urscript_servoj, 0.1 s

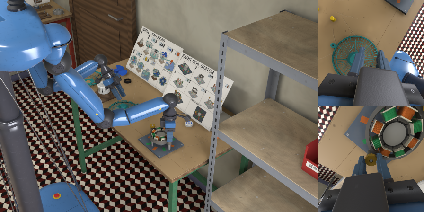R joints 24 22 83 0 -105 -168, 522 -413 82, -1 0 -100, 59 81 -1, 27. L joints -18 8 106 25 -91 -45, 495 -19 136, 20 -51 -84, -93 -36 0, 30. Torso joints 717. Base. Camera -511 -1648 1403, 50 64 -57, 79 -62 0
servoj([0.4179, 0.3792, 1.4572, -0.0054, -1.8411, -2.9265]) # right
rq_move(182) # right
servoj([-0.3132, 0.1346, 1.8556, 0.4423, -1.5968, -0.7928]) # left
rq_move(174) # left
set_torso([0.717])
set_base([0.000, 0.000, 0.0000])

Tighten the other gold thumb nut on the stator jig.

servoj([0.4178, 0.3798, 1.4586, -0.0044, -1.8422, -2.9221]) # right
rq_move(255) # right
set_base([0.000, 0.000, 0.0002])
